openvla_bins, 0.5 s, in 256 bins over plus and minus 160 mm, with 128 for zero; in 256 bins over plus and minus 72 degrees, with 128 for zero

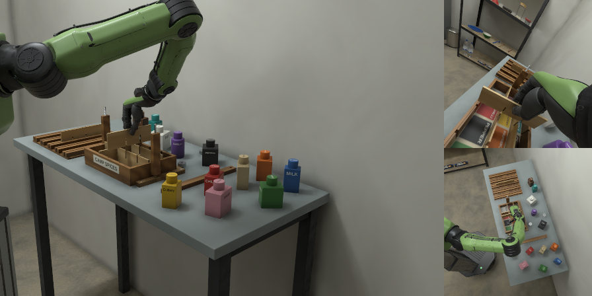R -287 -55 1492, -19 92 34, -68 -37 63, 0, tips 15 39 124, 23 52 125, 6 53 125, -10 44 55. Base. Camera 557, 4 -95 -32

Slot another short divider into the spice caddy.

127 147 135 128 128 128 0 128 128 128 128 128 128 128 128 128 128 128 128 128 128 128
